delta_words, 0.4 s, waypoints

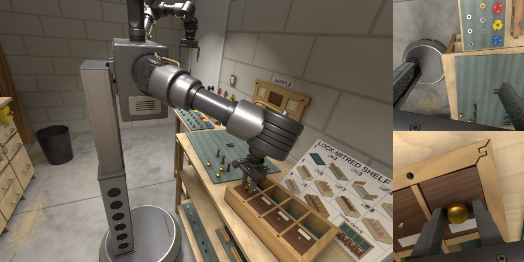R 269 558 577, 0 100 0, -46 0 89, 37. L -42 147 1322, 0 100 0, 100 0 5, 110. Base. Camera 1519, 4 47 88, 100 -8 0

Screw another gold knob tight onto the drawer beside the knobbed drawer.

R left 23 up 37 away 39 ccw 8 L right 0 B500500500
